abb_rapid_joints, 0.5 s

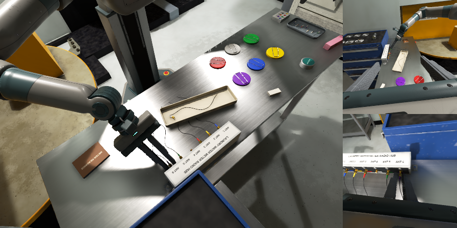R joints 89 65 -105 105 -124 39 67, 717 -393 30, 65 15 -75, -8 -96 -26, 15. L joints 59 31 -17 85 -70 96 -41, 646 162 293, -6 -92 -38, -100 4 5, 128. Torso joints 670. Camera 900 -472 600, -46 30 -84, 67 74 -10
T_ROB_R: MoveAbsJ [88.6,65.1,-105.5,104.5,-123.8,39.1,67.2], vmax, fine, tool0;
T_ROB_R: g_MoveTo 15.4;
T_ROB_L: MoveAbsJ [59.4,31.4,-17.4,85.3,-69.6,96.4,-41.3], vmax, fine, tool0;
T_ROB_L: g_MoveTo 128.0;
Set_torso [670.5];

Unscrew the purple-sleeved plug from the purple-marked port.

T_ROB_R: MoveAbsJ [77.7,70.0,-97.9,95.8,-74.3,16.6,29.8], vmax, fine, tool0;
T_ROB_L: MoveAbsJ [59.3,31.4,-17.4,85.3,-69.6,96.4,-41.4], vmax, fine, tool0;
